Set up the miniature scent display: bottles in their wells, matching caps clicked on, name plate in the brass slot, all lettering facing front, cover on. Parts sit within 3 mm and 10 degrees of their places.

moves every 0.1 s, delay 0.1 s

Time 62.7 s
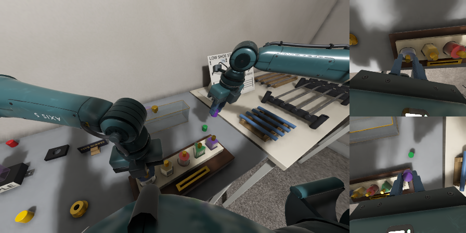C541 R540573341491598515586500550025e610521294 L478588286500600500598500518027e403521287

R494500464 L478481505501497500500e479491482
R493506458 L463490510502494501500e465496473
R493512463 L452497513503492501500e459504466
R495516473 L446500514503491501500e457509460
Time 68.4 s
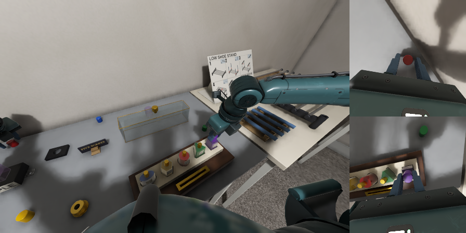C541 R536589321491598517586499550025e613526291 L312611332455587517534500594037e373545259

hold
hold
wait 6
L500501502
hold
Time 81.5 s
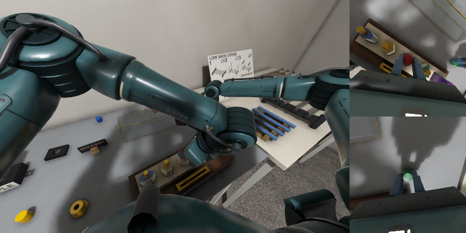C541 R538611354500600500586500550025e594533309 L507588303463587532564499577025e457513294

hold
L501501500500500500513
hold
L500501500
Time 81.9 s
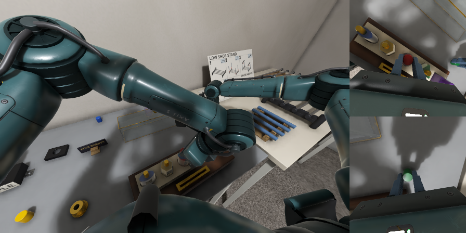C541 R538611354500600500586500550025e594533309 L507589303463587532564499577032e457513294

hold
L500499500
L500493500
R500499500 L500486500500500500512
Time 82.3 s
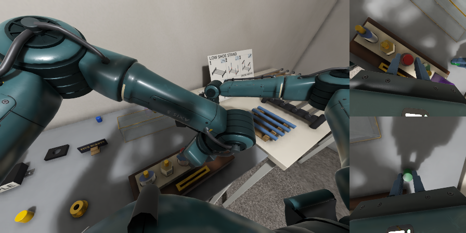C541 R538611354500600500586500550025e594533309 L507588303463587532564499577038e457512293

R500493500 L497480501
R500484500 L492478504
R498471497 L478482513499499499500
R497461492 L464490521498499498500
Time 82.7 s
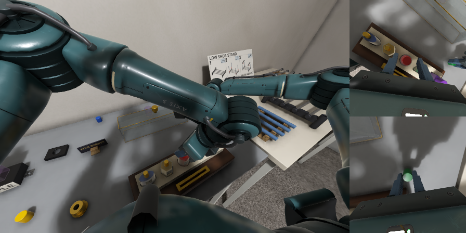C541 R538607354500600500586500550025e595530308 L505580304464587532564499577050e451508293

R494457485e506478492 L455498526498498498500
R491456477 L453502527498498498500
R489460470 L453503527498498498500
R487465465 L453504527498498498500
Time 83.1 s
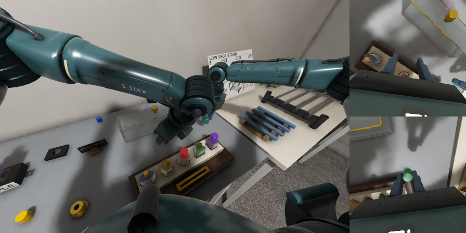C541 R535588346500600500586500550025e598522304 L486579315466590528562499578050e430509293

R484473459 L454504527499498498500
R483480455 L453504527499498498500
R482488453e498488497 L454504527498497498500
R482494454e495488499 L454504527498497498500
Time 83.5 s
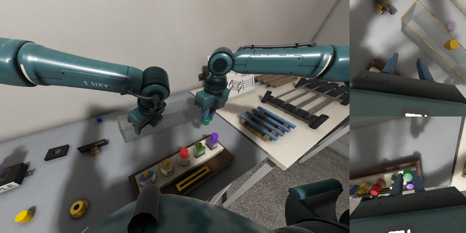C541 R528577329500600501586500550025e599517302 L466581327468591525560499580050e412512289

R484501460 L453503527499498498500
R488507469 L453504527499498498500
R493511482 L454504528498498498500
R497511493 L454504528498498498500e482507490
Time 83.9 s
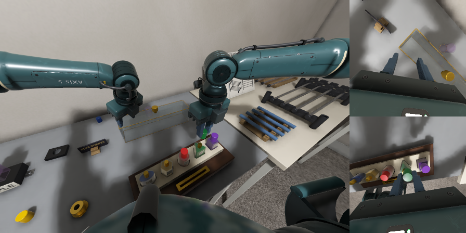C541 R522578313500600500586500550025e597515303 L446583339470593522557499582050e401516284

R500508498 L453504528499498497500e485507492
R500505500 L454505527499498497500
L454509526499498498500
L454512527499498498500
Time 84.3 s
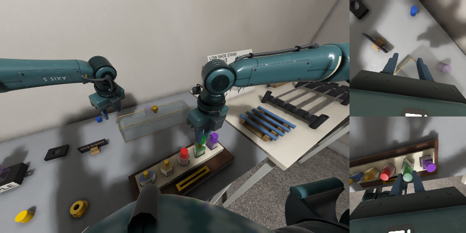C541 R522581312500600500586500550025e596516303 L426585351473595518554499584050e395520282

L456515527499498498500
L457517526499498498500
L457520526499498498500
L459521525499498498500
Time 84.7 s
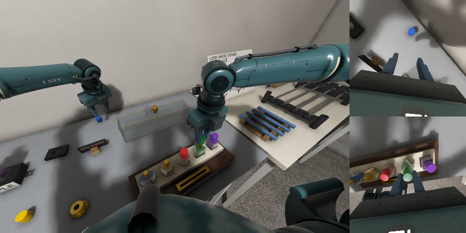C541 R522581312500600500586500550025e596516303 L407592362476596515552500586050e396528284

L466523521499498498500
L475523516
L486519510
L494513505
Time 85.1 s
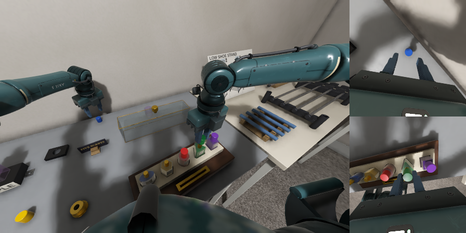C541 R522581312500600500586500550025e596516303 L393601370478597513550500587050e401537289

L499508502
L501505501
L501502501500500500500
hold
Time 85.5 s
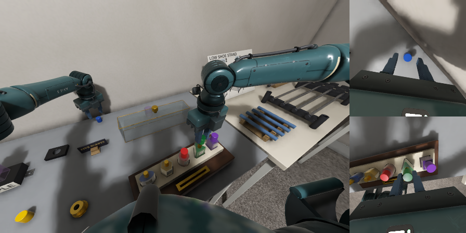C541 R522581312500600500586500550025e596516303 L393604371477597513550500587050e402538290

hold
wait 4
R500500499
hold
hold
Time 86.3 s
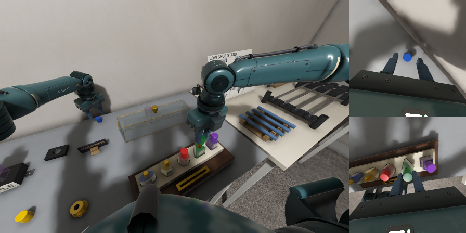C541 R522581312500600500586500550025e596516303 L393604371478597513550500587050e402538290

hold
R499504499 L500506500500500500490
R498508498 L500512500
R499511498 L500515500
R500511499 L500513501
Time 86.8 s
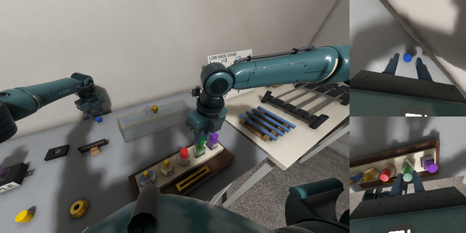C541 R521583311500600500586500550025e596517304 L393608371478597513550500587040e403541290

R500510499 L501509501
R500509500 L501506500
R500508500
R500507500 L499501500
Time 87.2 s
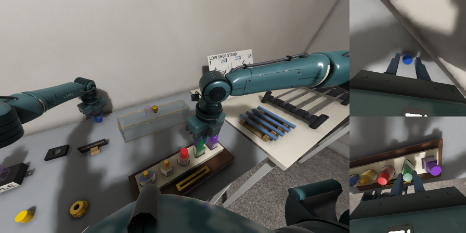C541 R521587311500600500586500550025e596519305 L393611371478597513550500587040e404542290

R500508499
R500510499
R500513499
R501514499
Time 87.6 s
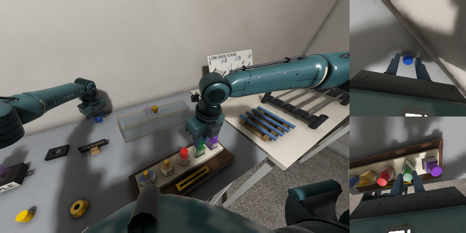C541 R521588312500600501587500550025e595519305 L393611372478597513550500587040e404543291

R501514499
R500512499 L500500500500500500460
R500512499
hold
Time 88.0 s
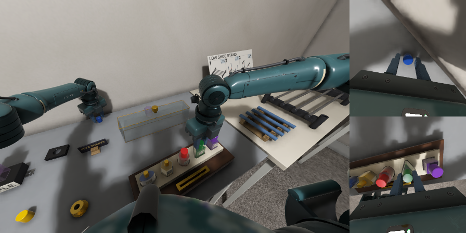C541 R521589312500600501586500550025e595520306 L393611371478597513550500587030e403542291

hold
hold
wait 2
L500501502
hold
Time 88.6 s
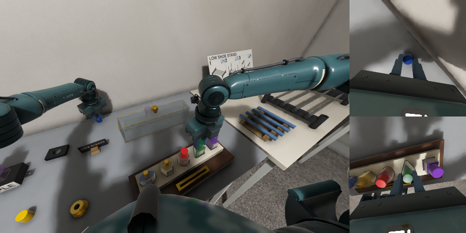C541 R521589312500600501586500550025e595520306 L393611372478597513550500587025e403542291

hold
hold
R501507499
R501504499e499498500
R500500499 L500501501
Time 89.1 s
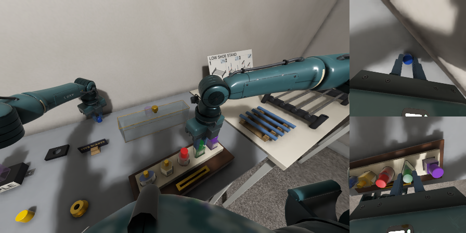C541 R521589312499600501586500550025e596519305 L393611372478597513550500587025e404542291

R500497499
R500495499
R500495500
R500497500
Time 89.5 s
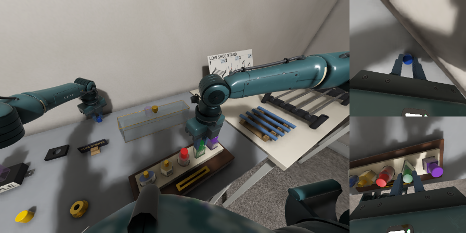C541 R521588311500600500586500550025e595519305 L393611372478597513550500587025e404542291

hold
hold
R500502500
R500504500
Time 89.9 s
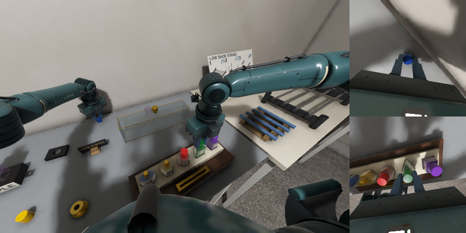C541 R521588311500600500586500550025e595519305 L393611372478597513550500587025e404543291

R500504500
hold
R500501500
R500500500500500500513
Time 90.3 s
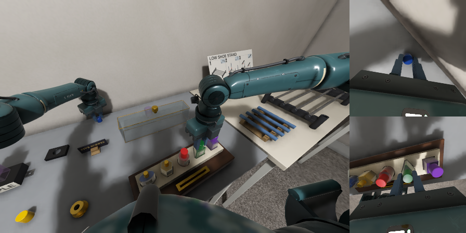C541 R521589311500600500586500550025e595519305 L393611372478597513550500587025e404543291

R500500500
hold
hold
R500499500 L500500500
R500494500 L501493499
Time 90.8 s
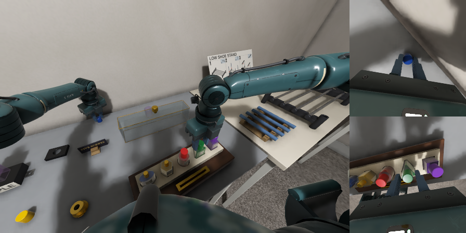C541 R521589311500600500586500550038e595519305 L393611372478597513550500587025e404543291

R500487501 L504484496
R502482503 L513474487500499500500
R507481507500500500512 L522470477
R517485519 L528468471500498500500
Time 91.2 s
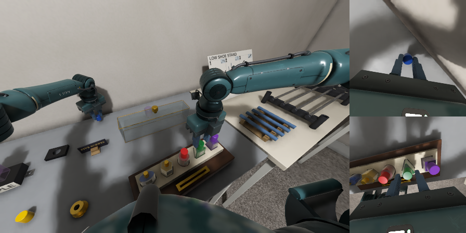C541 R522584312500600500586500550038e596518304 L395606369478597513550500587025e400538288

R526491530 L532468468
R531497536 L534469467499497500500e487474483
R533499539e516506488 L535470466499497500500e491475486
R534500539 L535473464499497500500e493479487
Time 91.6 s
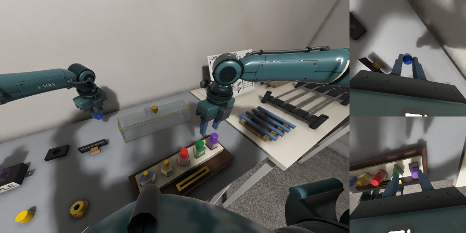C541 R533580325500600500586501550050e605520298 L410590354477596513547499588025e390524279

R534500540 L537476463499498499500e495482489
R534501539 L538482462499498499500e498485492
R533501538 L539487462500497500500
R528500533 L540492461500497500500
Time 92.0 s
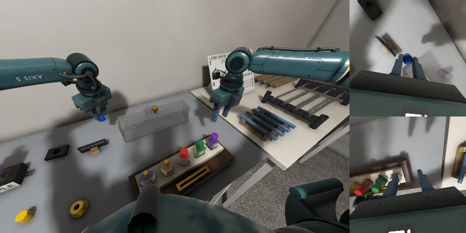C541 R548579342500600499586501550050e608523296 L425581339477597512544499590025e389517275

R522500526 L540494461499498500500
R515500518 L541496460499498500500
R509500511 L541496460500497500500
R505500506 L541496460e517486508
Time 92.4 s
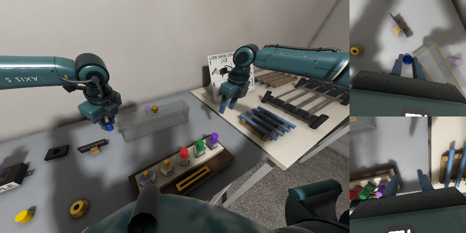C541 R557580351500600499587500550050e608524296 L442579321476596511541499591025e392513276

R502500503 L540496461499498499500
L541496460499497499500
R500500501 L541497460500497500500
L541497460500498500500
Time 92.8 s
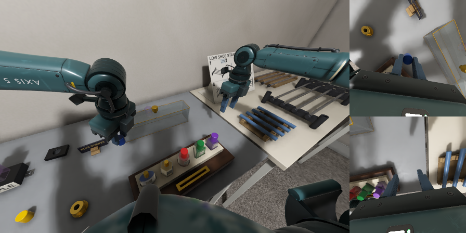C541 R558580353500600500586500550050e608524296 L459577304476597511537499593025e402507281

L539498462500498500500e535486512
L534502467e534489511
L528507473499499499500e531495511
L518510483499499499500
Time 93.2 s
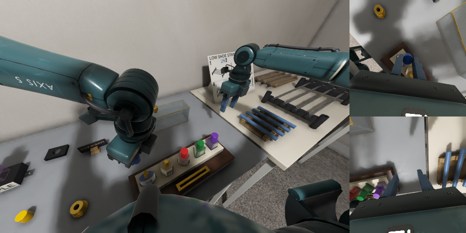C541 R558579353500600500586500550050e608524296 L474577289475596510535499594025e417503286

L508512492
L502509498
L500505500
L500502500
